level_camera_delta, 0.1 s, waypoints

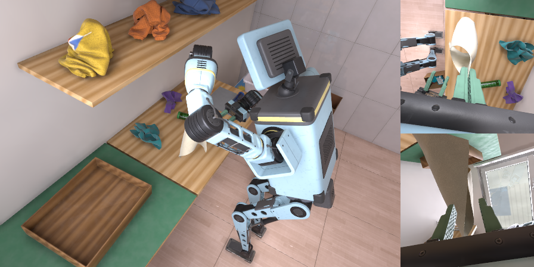R 190 866 985, -75 24 -62, 64 0 -77, 40. L 60 712 940, 0 100 -1, -79 1 62, 2. Base. Camera 1149, 7 69 72, 99 -10 0

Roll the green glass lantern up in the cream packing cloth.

R495490490500501500497 L498498498500492500498 B499500500
